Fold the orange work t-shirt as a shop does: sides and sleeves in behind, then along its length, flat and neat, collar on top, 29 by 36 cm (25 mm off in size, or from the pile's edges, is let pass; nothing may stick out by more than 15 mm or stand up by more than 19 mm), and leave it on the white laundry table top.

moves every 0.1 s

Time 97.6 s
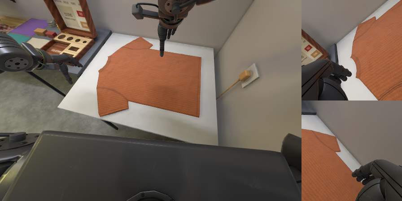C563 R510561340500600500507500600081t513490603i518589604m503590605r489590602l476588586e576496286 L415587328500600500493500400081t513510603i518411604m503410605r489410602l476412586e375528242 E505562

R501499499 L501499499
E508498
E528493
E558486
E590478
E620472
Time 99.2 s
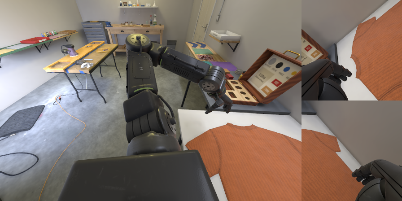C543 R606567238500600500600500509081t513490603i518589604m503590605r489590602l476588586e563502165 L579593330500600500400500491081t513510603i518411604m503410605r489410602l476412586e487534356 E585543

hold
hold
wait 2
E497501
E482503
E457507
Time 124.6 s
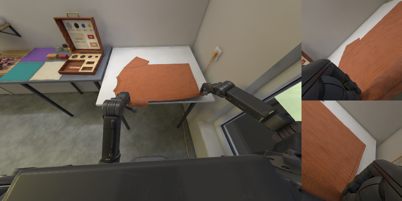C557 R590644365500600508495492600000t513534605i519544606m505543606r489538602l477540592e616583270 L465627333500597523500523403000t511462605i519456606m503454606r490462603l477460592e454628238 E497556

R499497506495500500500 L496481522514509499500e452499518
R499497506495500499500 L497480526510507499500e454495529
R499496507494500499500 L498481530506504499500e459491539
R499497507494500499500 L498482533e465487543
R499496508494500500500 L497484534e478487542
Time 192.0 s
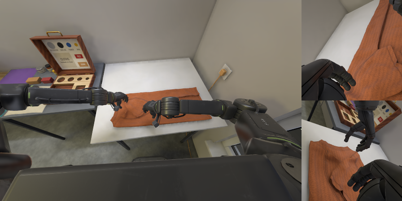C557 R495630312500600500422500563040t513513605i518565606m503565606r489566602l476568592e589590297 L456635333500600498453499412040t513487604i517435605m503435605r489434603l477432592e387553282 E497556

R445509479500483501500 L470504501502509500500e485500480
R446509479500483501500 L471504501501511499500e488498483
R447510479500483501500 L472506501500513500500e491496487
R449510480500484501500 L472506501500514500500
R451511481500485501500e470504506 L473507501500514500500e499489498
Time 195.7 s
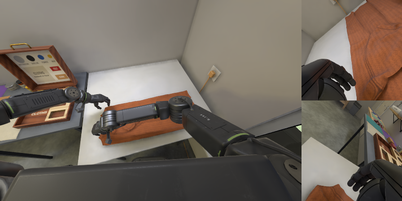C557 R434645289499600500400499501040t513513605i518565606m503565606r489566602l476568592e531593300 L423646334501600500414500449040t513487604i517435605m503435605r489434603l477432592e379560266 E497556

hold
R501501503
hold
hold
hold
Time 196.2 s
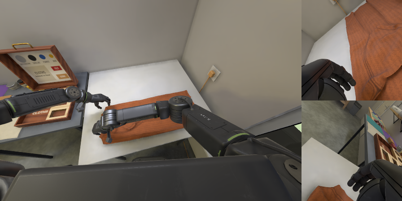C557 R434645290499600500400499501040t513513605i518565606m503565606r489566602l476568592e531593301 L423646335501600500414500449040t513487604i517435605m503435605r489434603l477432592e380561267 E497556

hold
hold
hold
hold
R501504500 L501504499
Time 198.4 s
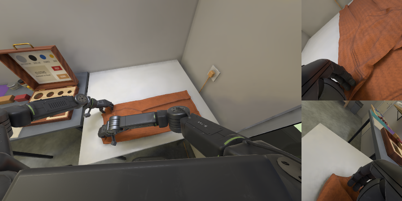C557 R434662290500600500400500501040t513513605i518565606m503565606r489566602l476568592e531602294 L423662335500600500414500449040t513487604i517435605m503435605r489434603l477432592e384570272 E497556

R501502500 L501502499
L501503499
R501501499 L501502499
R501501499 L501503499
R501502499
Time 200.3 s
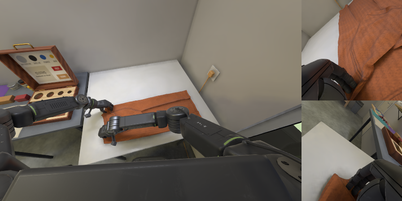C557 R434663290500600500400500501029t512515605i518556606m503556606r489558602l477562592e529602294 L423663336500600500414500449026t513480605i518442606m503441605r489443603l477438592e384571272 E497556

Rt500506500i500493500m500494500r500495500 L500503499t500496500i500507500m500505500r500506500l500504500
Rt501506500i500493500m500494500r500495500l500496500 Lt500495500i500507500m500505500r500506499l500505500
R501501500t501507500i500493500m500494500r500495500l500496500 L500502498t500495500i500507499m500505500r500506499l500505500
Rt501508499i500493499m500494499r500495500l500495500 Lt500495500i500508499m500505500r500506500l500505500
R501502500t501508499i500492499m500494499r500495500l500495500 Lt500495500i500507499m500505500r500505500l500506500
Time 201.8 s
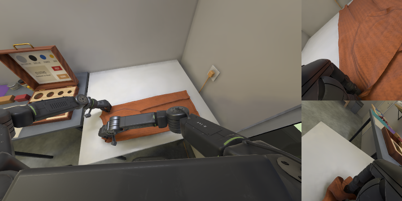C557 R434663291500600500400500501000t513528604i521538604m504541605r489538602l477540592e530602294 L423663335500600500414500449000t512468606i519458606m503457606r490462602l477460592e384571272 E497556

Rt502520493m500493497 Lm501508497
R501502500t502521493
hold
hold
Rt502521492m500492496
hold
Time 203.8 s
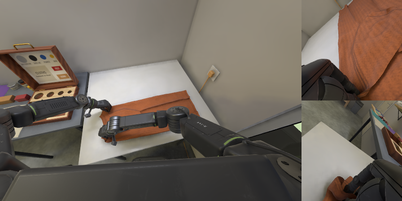C557 R434663291500600500400500500000t512528604i521538604m502539606r489538602l477540592e530602295 L423663335500600500414500449000t511468606i516456606m503455605r489455603l475455593e384571272 E497556

L499498499t502521499i502478500m500480500r500478500l500476500
L499497498t501523499i501478499m500484500
L499495498501500499500t500513499i500481496m500485499r501492498
L498494498501501499500t500504500i500488497m500493500l501496499
L498493498501501498500i500498499m500498500l501497499
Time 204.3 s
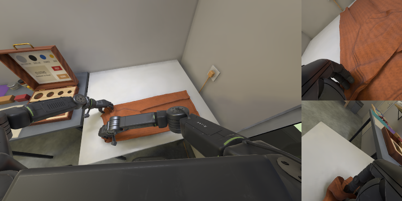C557 R434663290500600500400500501000t512528604i521538604m502539606r489538602l477540592e530602294 L422661335502600501414502450046t512489605i518428603m503432605r489434602l476433592e383571270 E497556

L497493498501502498500t500499500i500503502
L497493498501502498500i500505502
L497494497501502498500
L497495497501501498500i500502500
L497497497501501498500
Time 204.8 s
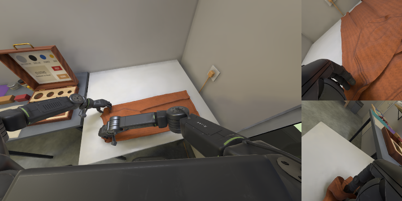C557 R434663291500600500400500501000t512528604i521538604m502539606r489538602l477540592e530602294 L421659334505600503413506452042t513488605i518433605m503433605r489433602l477431592e382571268 E497556

L497500498501502498500
L497501498
L498502498501501499500
hold
hold
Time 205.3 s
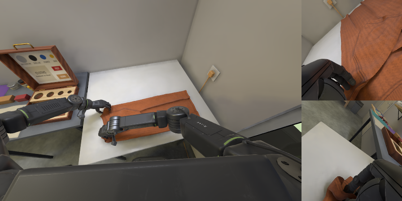C557 R434663290500600500400500501000t512528604i521538604m502539606r489538602l477540592e530602294 L420659334507600504412508453042t513488604i518433605m503433605r489433602l477431592e382572267 E497556

hold
L502501500
L503503500
L503505501
L503505501
L502504500500501500500
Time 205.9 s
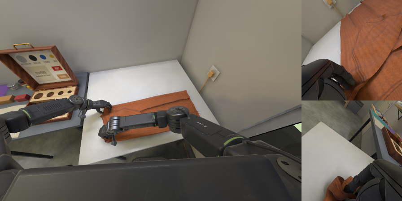C557 R434663291500600500400500501000t512528604i521538604m502539606r489538602l477540592e530602294 L420661334507600504412508453042t513488604i518433605m503433605r489433602l477431592e382573267 E497556

hold
hold
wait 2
L501500500
L501502500
L501503499
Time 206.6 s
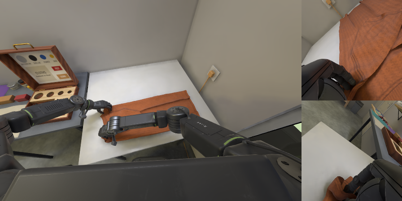C557 R434663291500600500400500501000t512528604i521538604m502539606r489538602l477540592e530602294 L421662334507600504411508454042t513488604i518433605m503433605r489433602l477431592e383574268 E497556

L501503499
L501503499
L501503500
L501504500
hold
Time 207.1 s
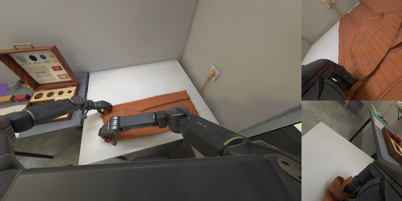C556 R434663291500600500400500501000t512529604i521538604m502539606r489538602l477540592e530602295 L421663335507600504412508454042t513488604i518433605m503433605r489433602l477431592e383575268 E497556

L501503499
hold
L501502499500500499500
Lt500501500
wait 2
Lt500495500i500505500m500505500r500505500l500506500
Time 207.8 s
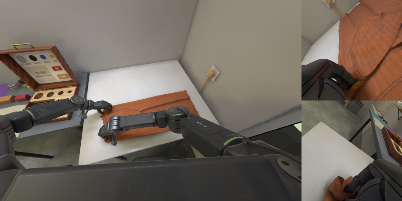C557 R434663291500600500400500500000t512528604i521538604m502539606r489538602l477540592e530602295 L421663334507600504412508454042t513488604i518433605m503433605r489433602l477431592e383575268 E497556

hold
Li500505500r500505500
L501503499t500496500i500505500m500505500r500505500l500505500
Lt500496500r500505500l500505500
L501502499i500505500m500504500r500505500l500505500
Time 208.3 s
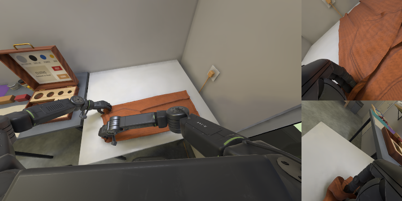C556 R434663291500600500400500501000t512529604i521538604m502539606r489538602l477540592e530602295 L420663334507600504412508454033t513485604i518440605m503440605r489441602l477440592e383575268 E497556

Lt500496500i500505500m500505500r500505500l500505500
Lt500495500i500505500r500505500l500505500
Li500505500m500505500r500505500l500505500
Lt500495500i500506500m500505500r500505500l500505500
L501503499t500495500i500506500m500505500r500505500l500505500
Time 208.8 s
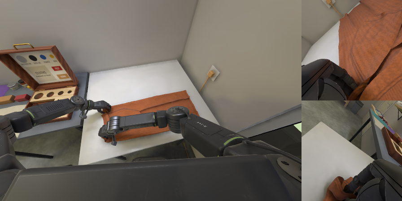C557 R434663291500600500400500501000t512529604i521538604m502539606r489538602l477540592e530602295 L421663335507600504412508454024t513482604i518446606m503445605r489448602l477447592e383575268 E497556

Lt500495500i500507500m500505500r500505500l500505500
Lt500495500i500507499m500505500r500506500l500505500
Lt500494500i500508499m500505500r500506500l500505500
L500503498t500494500i500508499m500506500r500506500l500505500
Lt500493500i499507499m500506500r500506499l500505500
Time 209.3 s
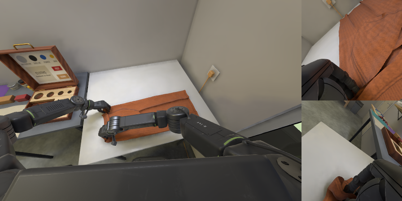C557 R434663291500600500400500501000t512529604i521538604m502539606r489538602l477540592e529602295 L421663335508600504412509454013t513477605i518452606m503451606r489456603l476455592e383575268 E497556

L500503498t500493500i499508499m500506500r500506499l501505500
Lt500491499i499508498m500501499
Lt500495499i500506498m500502499
L500503498t501487497i500506498m501505498l500501500
Lt502481494i499509497m501507498
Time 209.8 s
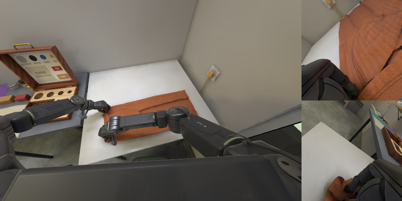C557 R434663291500600500400500500000t512529604i521538604m502539606r489538602l477540592e529602295 L421663335508600504412509454007t512475606i518458605m503454605r489461602l477460592e383575268 E497556

Lt503476491i499511495m501508497
hold
Lt503478492
Li495509496m500506498
hold
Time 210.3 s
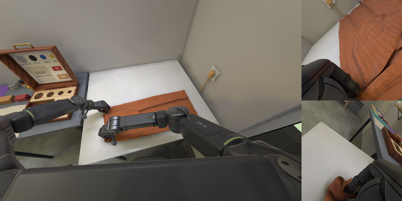C557 R434663291500600500400500501000t512529604i521538604m502539606r489538602l477540592e530602294 L421663334508600504412509454001t512472605i522460605m504457605r489461602l477460592e383575268 E497556

Lt502478492
L500503499i496511496
Lt503478492
Li498512495
hold
Lm500506498
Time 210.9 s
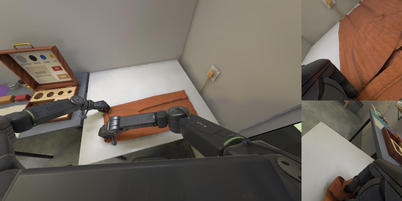C556 R434663291500600500400500501000t512529604i521538604m502539606r489538602l477540592e529602295 L421663335508600504412509454001t510472605i515459605m503457605r489462602l477460592e383575268 E497556

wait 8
R501497499500500499500 L500497499
R500490499 L500491499
R500482499501500498500 L500483499
R500476498 L501476499500499500500
R500472498501500498500 L502471499
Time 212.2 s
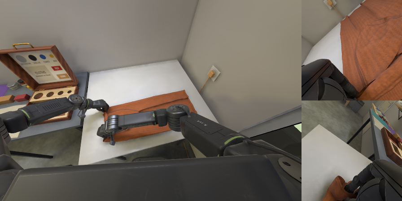C557 R434658290502600500400502501000t512529604i521538604m502539606r489538602l477540592e530600296 L421658334507600504412508454001t510472605i514459605m503458606r489461602l477460592e382572266 E497556

R500470498501500498500 L501469499499499499500
R499468498501500497500 L501468500
R499467498501500497500 L500467500499499499500
R499467498501500497500e493487507 L501467501
R499467497500500497500 L501467500
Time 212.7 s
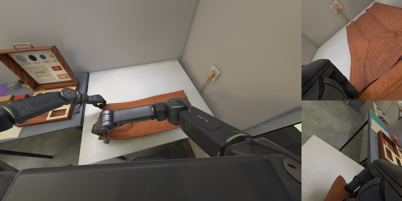C557 R433645290505600502400505501000t512530604i521538604m502539606r489538602l477540592e528594300 L421645334508600503413509452001t510472605i514459605m503458606r489461602l477460592e379565263 E497556

R499469497500500497500 L501469500e495485494
R499472498501500497500 L501472499499499499500e496487495
R500476498 L501476500e497489496
R500480499501500498500 L501480500
R501487498 L502487500
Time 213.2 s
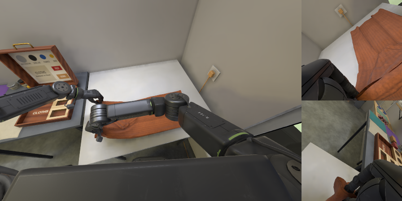C557 R433633290509600503400509501000t512530604i521538604m502540606r489538602l477540592e526589302 L421633335509600502413509451001t510472605i514459605m503458606r489461602l477460592e377560260 E497556

L501493499
hold
R501499499
L501499499
hold
R501498499 L501498499t505478492
R501493499500500501500t502517494i495492496m502494497 L501493499t505479493i502510496
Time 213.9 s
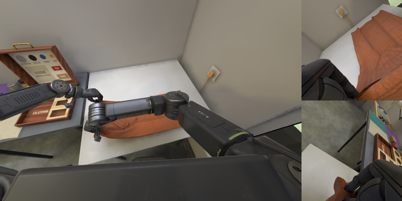C557 R433632289510599503400510501000t512530604i521538604m502540606r489538602l477540592e525588303 L421632334509600502413509451001t510472605i514459605m503458606r489461602l477460592e377559260 E497556

R501487499t502516494i495493496e500489506 L501487499500500501500t505480493m500504497
R501481499499500502500i495493497e500483509 L502481499500500502500
R501477499499500502500t502515495e501481510 L502477499
R502473499499500503500i500490496 L502473500500500502500i499509496m501504498
R502471499499500503500t504514495e503480510 L502470500499500503500t503481493
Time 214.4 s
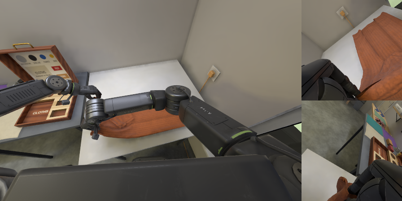C557 R433624289507600502400507501000t510530604i515540605m502541607r489538602l477540592e526582306 L421624335507600502413507451001t511472605i517459605m503458605r489462602l477460592e376557258 E497556

R502469499499500503500e501475511 L501468499499500503500t503481494
R501468499499500503500e501469512 L501467499499500503500
R501468499e502468511 L501467499500500503500
R501468499499500503500i502491496e502471509 L502468499500500503500
R502470499e501473507 L502470499
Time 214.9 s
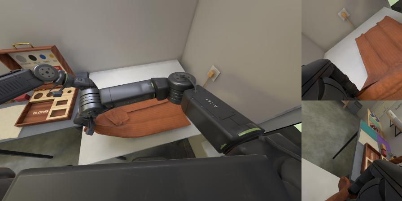C557 R433611289503600501400503501000t510530604i516539604m502541607r489538602l477540592e527570311 L421611335503600501413503451001t511471605i517458605m504458605r489462602l477460592e375553256 E497556

R502472499499500503500e501474506 L502473499499500502500
R502476498t503515495e502477505 L502476500499500502500
R501481498499499502500 L501480500
R501488499 L501487499
R501494499
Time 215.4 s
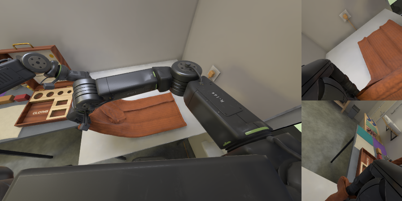C557 R433602289500600500400500500000t511530604i519538604m502540606r489538602l477540592e528561313 L421602335500600500413501451001t511471605i517458605m504458605r489462602l477460592e375550256 E497556

hold
hold
hold
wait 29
R516497502501502501500 L516497503500500501500
R533494506501503501500e533486511 L532494507500500502500
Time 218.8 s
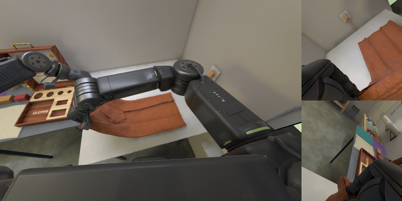C557 R435600290500600500400500501000t511530604i519538604m502540606r489538602l477540592e529561313 L424601335500600500413500451001t511471605i517458605m504458605r489462602l477460592e375550257 E497556

R554491511500503502500e553483514 L552491512499500503500e513491534
R568489515499503503500 L567488515499500504500e520487544
R580490517498504504500 L579489518499500505500e529484554
R587494519498504505500 L587494519499500506500e540484562
R592506520498504505500 L592506520499500506500e552488567
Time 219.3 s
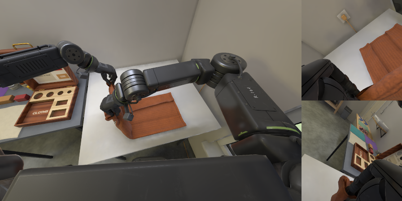C557 R465597298493600499400493507000t511530604i519538604m502540606r489538602l477540592e559558317 L453598343493600498413493451001t511471605i517458605m504458605r489462602l477460592e384545276 E497556

R594520520498505506500 L593520520499500506500e563493567
R592538519497505506500 L590537520499500506500
R586549517497505506500e592518444 L585548518499500507500
R570552513497504506500e567489455 L571551514499500507500
R555548510498503505500e536457476 L556548511500500506500
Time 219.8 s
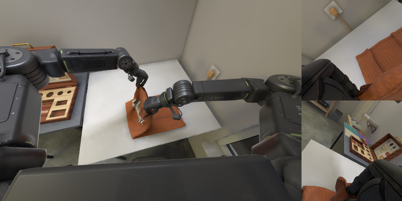C557 R499614306483598496402483513000t511530604i519538604m502540606r489538602l477540592e600564300 L487614352482598495414482452001t511471605i517458605m504458605r489462602l477460592e412546302 E497556

R544544509498503505500e512440495 L544545509500500505500e537516516
R539541510498503504500e497445504 L536543509500500504500e549526517
R537540509498504504500 L534542508500500504500
R536540508498503503500e492484506 L533542508499500505500
R536542507498503504500e501506500 L533543508500500505500
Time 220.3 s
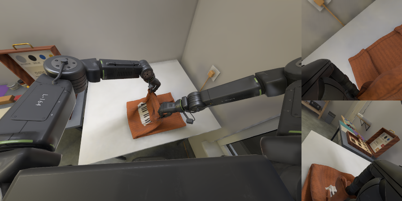C557 R516632311475597495405476519000t511530604i519538604m502540606r489538602l477540592e603546299 L504633356476597493416475452001t511471605i517458605m504458605r489462602l477460592e435557309 E497556

R537545505498502504500e508521495 L534545507500500505500
R534542504498502504500e508526492 L531541507500500505500
R528535503498502503500e506524494 L526535505500500504500e549536492
R518523502499501502500i498494497e503516496 L516523503500500503500e534528492
L507512501
